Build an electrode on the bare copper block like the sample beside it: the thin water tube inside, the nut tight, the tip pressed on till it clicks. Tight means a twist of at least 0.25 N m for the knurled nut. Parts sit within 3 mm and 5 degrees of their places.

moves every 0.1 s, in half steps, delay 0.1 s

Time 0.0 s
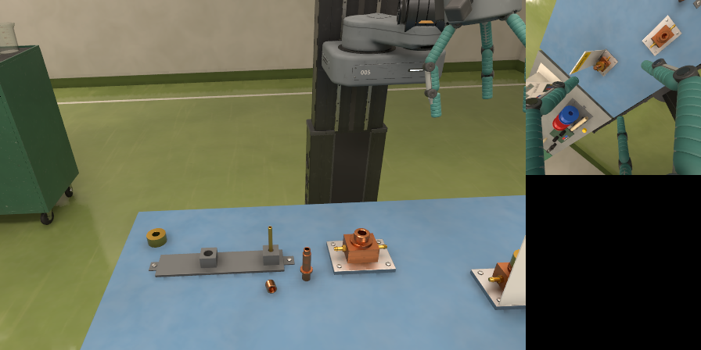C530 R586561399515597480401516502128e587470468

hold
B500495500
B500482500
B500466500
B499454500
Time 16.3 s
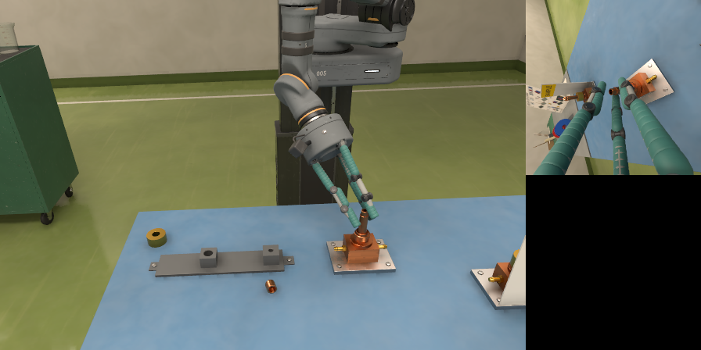C530 R544614401539565435409537482034e524508457

hold
hold
hold
R491482514
R478464528498498501534
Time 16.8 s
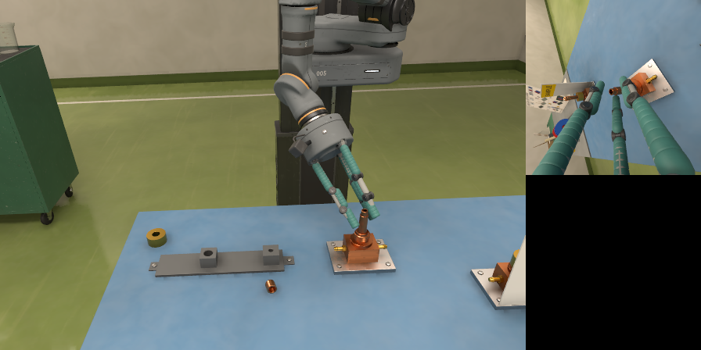C530 R544613401540565435409537482036e524508457

R456460534500490510500
R435468532500478520500
R413490523499466533500
R399510514500456544500
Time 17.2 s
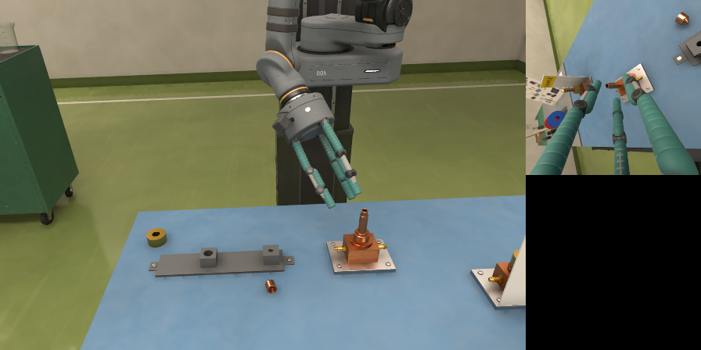C530 R533606409539569439408526472054e520500463

R392518511501452546500
R392518511501452546500
R392518511500452544500
R392516511503450542500e468514486
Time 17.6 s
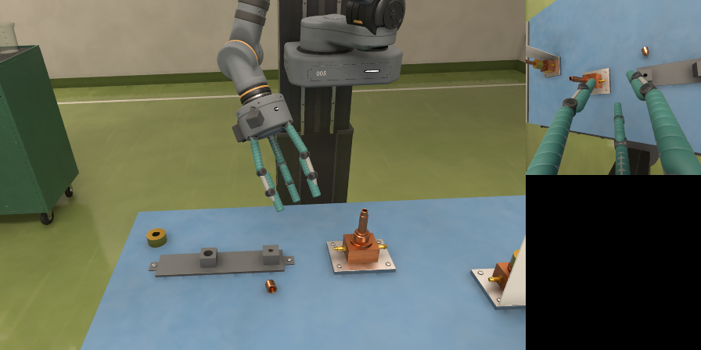C530 R509609411532582452421496439070e512498462

R392516511504446539500
R395516511504446536500
R393516513506446535500
R393516513507444534500
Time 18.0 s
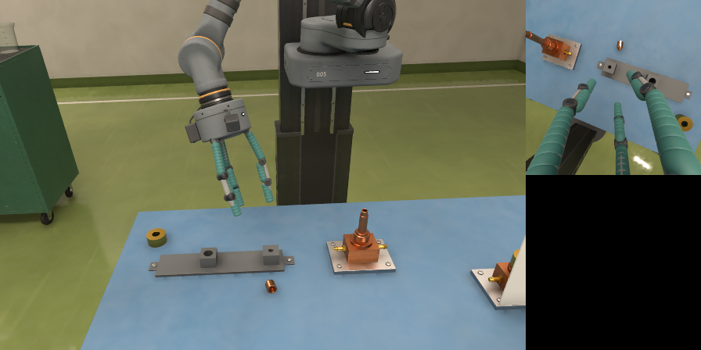C530 R485613414524591467456480413070e504501458

R395516511511442532500
R394516510511442529500
R392516511513442525500
R393516513514440522500
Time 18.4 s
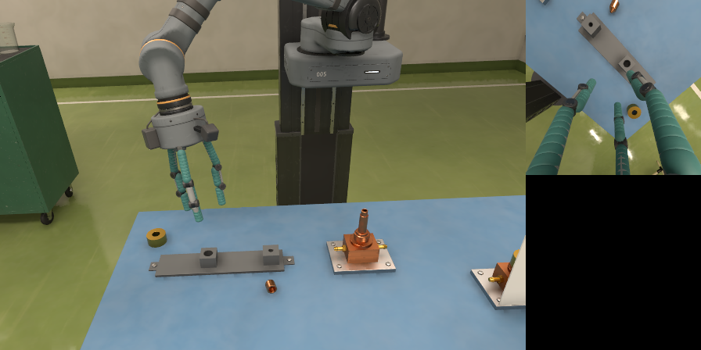C530 R461616417514598483503483402070e493507453

R395516511514440522500
R401518510514444519500
R429528507511460515500
R459536505505478511500
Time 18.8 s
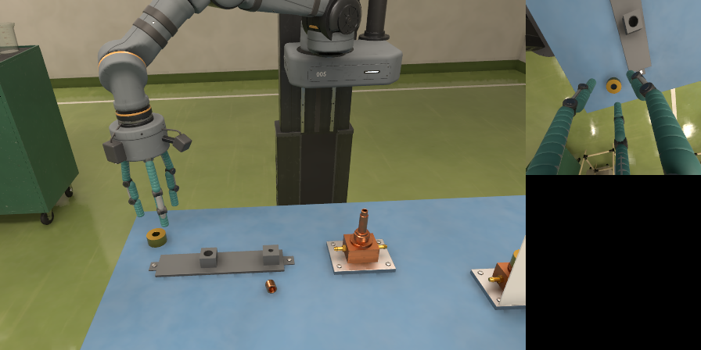C530 R439620419503600499546497411070e481515448

R484530502502490506500
R497516500
R502508499
R500506500
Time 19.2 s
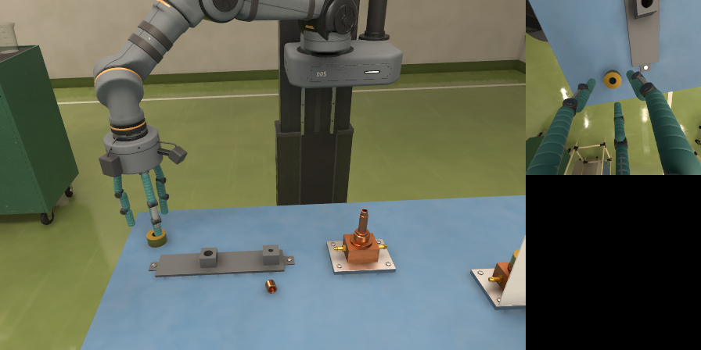C530 R435626420500600501553500415070e477521446

hold
hold
hold
R504520502498500501490
R506540501
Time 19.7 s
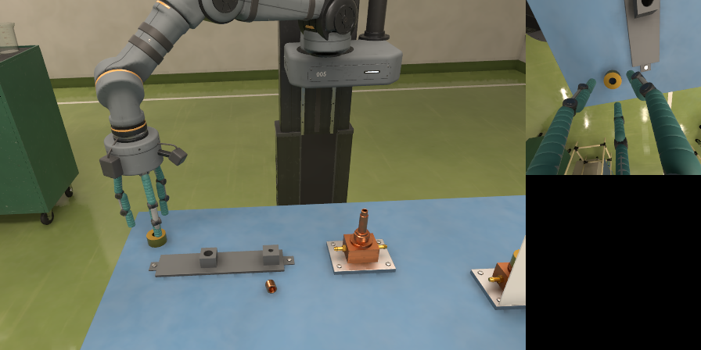C530 R435626420500600500552500415070e477521446

R504546502
R500542500500500500468
R500526500
R500510500
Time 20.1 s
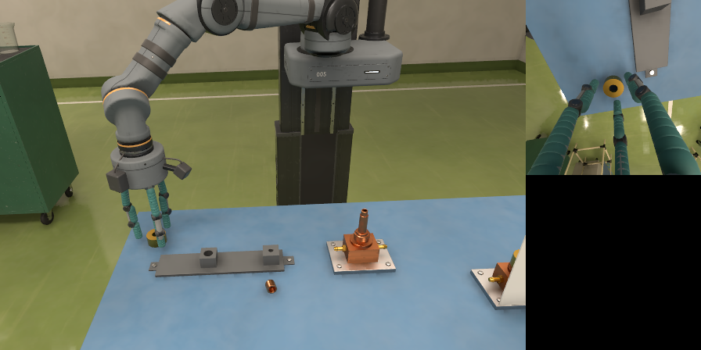C530 R436635420500600500552500415057e477527446

hold
hold
hold
R500478500
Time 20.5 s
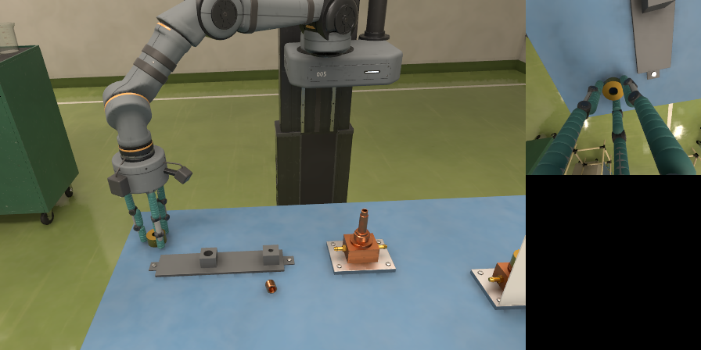C530 R436637420500600500553500415040e477528446

R504454499500496500500
R533446494500472500500
R565452491500448500500e551448493
R587460487500430500500
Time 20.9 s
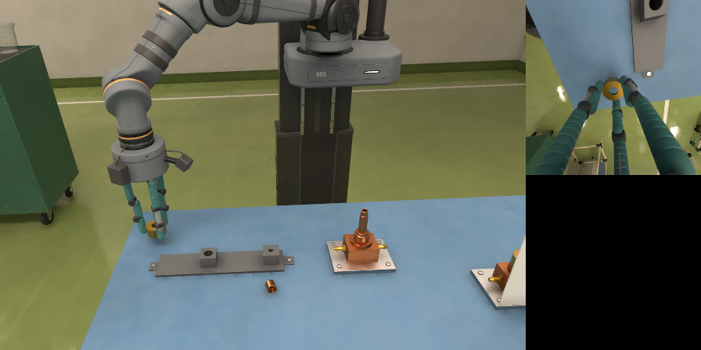C530 R439629420500600499560500420040e480521446

R596468486502422499500
R597474484502420499500
R596474486502418499500
R598472486502418499500
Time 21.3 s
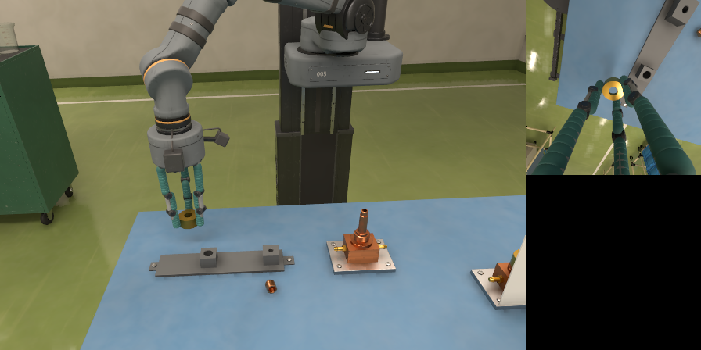C530 R459622416499600499594500466040e495509444

R598472486502420499500
R597474484502418499500
R597474484502418499500
R597474484502418499500
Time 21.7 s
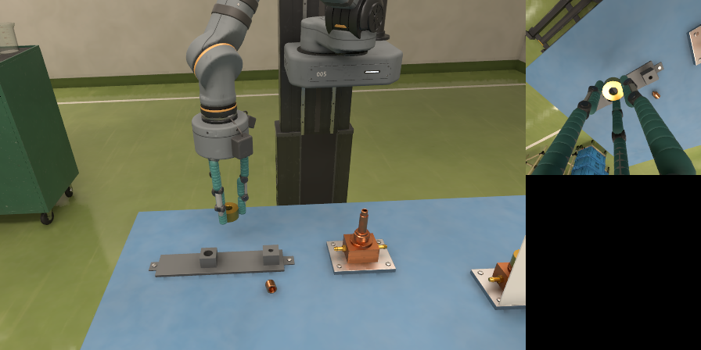C530 R481616413499600499596501528040e509499442

R597472484500420497500
R596472486499420498500
R596474486500418500500
R598474486502418499500
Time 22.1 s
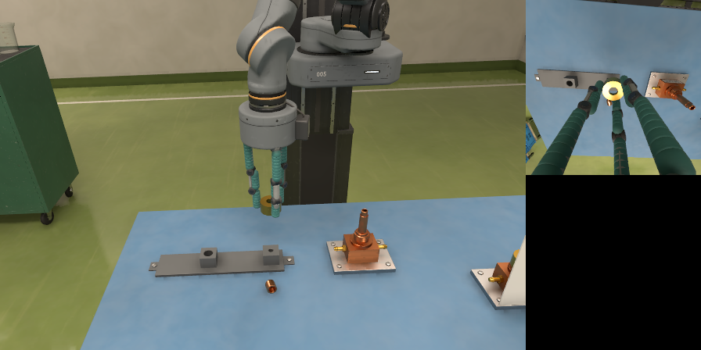C530 R502610409500600499561501579040e524491441

R598474486502420499500e570482504
R596474486500420500500
R596472486500420500500
R593474485500420497500
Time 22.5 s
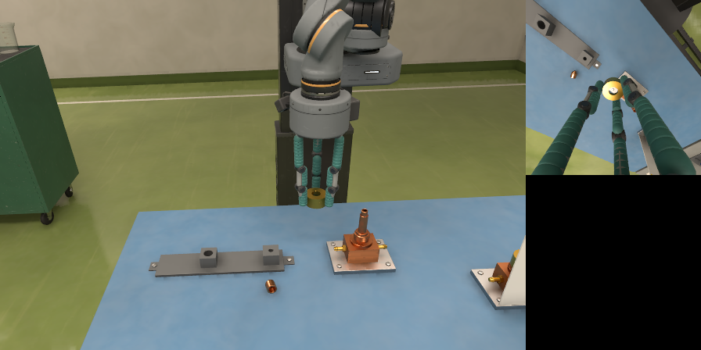C530 R524604406499600500503500600040e540486442

R586480485500428497500
R561498488499448498500
R534518495500470500500
R514520499500488500500
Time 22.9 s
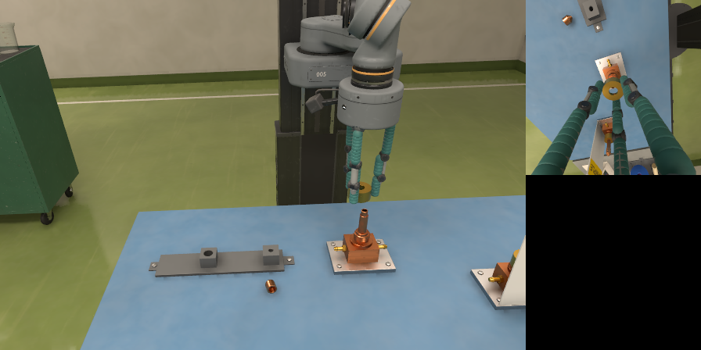C530 R542600402499600500452500588040e551484442

R504514499
hold
R498502501
hold
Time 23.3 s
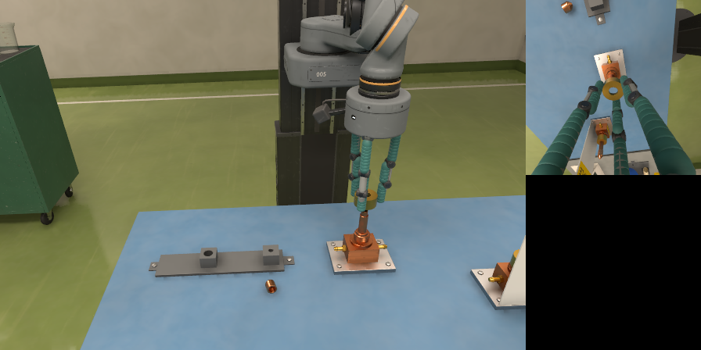C530 R544604402500600500447500585040e552486441

hold
R499500498
hold
hold
hold
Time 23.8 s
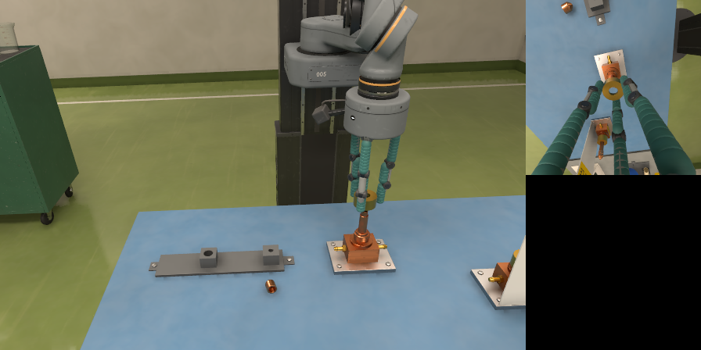C530 R544604402499600500448500585040e552486440

R500512497
R498528494499500498500
R498536494
R499538498
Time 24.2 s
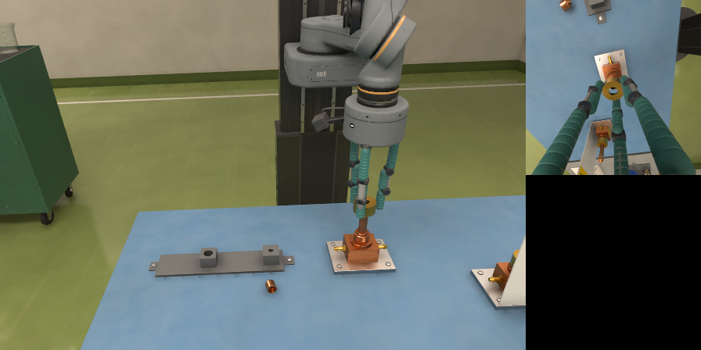C530 R544608401500600499448501585040e551488438

R501538502
R501538502
R500538500
R499534498
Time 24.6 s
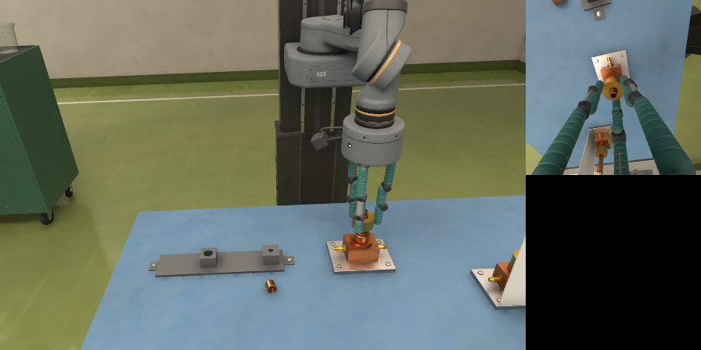C530 R544617401500600499448501585040e550493434

R500520500
R500504500
hold
hold
